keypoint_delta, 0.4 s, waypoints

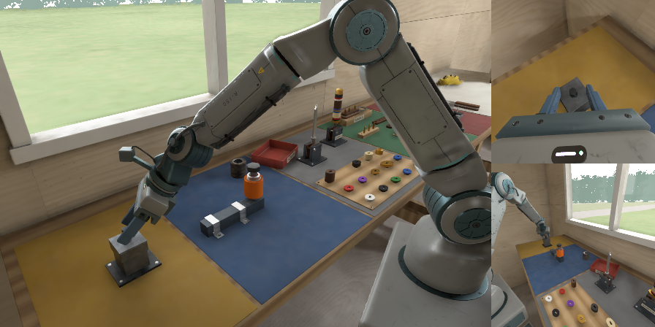R -254 427 536, -64 76 -13, -19 0 98, 50. Base. Camera 1381, -1 46 89, 100 2 0

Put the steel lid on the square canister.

R540440510500500500500500500 B500500501
